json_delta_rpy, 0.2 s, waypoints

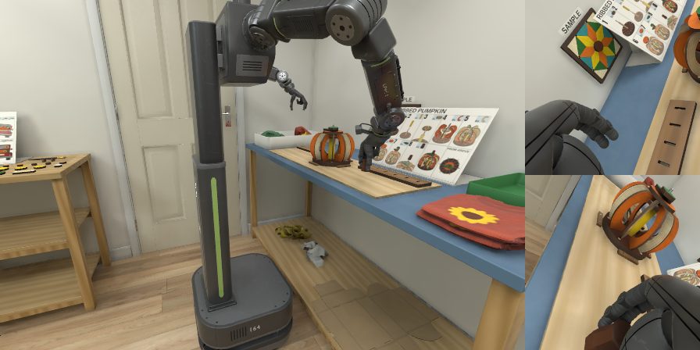R 370 -348 884, 0 0 -100, 41 91 0, 23, tips 13 19 105, 21 54 106, 5 56 105, -9 35 47, -18 35 43. L 483 347 1061, 0 0 -100, -83 56 0, 58, tips 13 -4 105, 20 -74 105, 5 -75 105, -9 -34 55, -18 -33 50. Base. Camera -242 -980 1088, 34 90 -28, 94 -35 -1

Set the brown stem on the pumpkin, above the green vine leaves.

{"right": {"position": {"x": 25.5, "y": 82.0, "z": 72.4}, "rotation": {"roll": 0.1, "pitch": -0.1, "yaw": -1.2}, "grip": 0.11, "thumb": {"thumb_x": 0.9, "thumb_y": 13.5, "thumb_z": -3.0}, "index": {"index_x": -1.5, "index_y": -7.0, "index_z": -1.8}, "middle": {"middle_x": -0.2, "middle_y": -4.2, "middle_z": -0.9}, "ring": {"ring_x": -0.4, "ring_y": 0.3, "ring_z": -0.4}, "little": {"little_x": 0.3, "little_y": 0.2, "little_z": -0.3}}, "left": {"position": {"x": 0.1, "y": 0.2, "z": -0.1}, "rotation": {"roll": 0.0, "pitch": 0.4, "yaw": 0.0}, "thumb": {"thumb_x": 0.1, "thumb_y": 0.8, "thumb_z": 0.2}, "index": {"index_x": -0.1, "index_y": 0.2, "index_z": -0.1}, "ring": {"ring_x": -0.1, "ring_y": 0.0, "ring_z": -0.8}, "little": {"little_x": 0.4, "little_y": 0.1, "little_z": -0.7}}, "base": {"forward": 0.0, "left": 0.2, "turn_left": 0.0}}
